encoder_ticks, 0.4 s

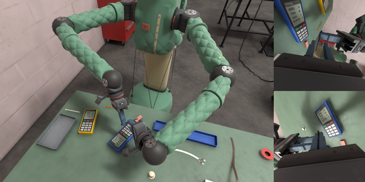R joints 97 19 -99 88 -99 51 -67, 898 157 116, 37 42 -83, -51 -65 -56, 4. L joints 85 34 -87 59 148 -100 -11, 903 199 126, -54 -70 -46, -31 -34 89, 28. Torso joints 601. Camera 1252 386 761, -63 -29 -72, -42 91 0
3146,2261,918,3052,925,2629,1291,4,3011,2440,1054,2723,3729,910,1923,28,601

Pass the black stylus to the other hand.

3147,2262,919,3053,926,2629,1290,0,3010,2441,1054,2727,3729,911,1923,29,601
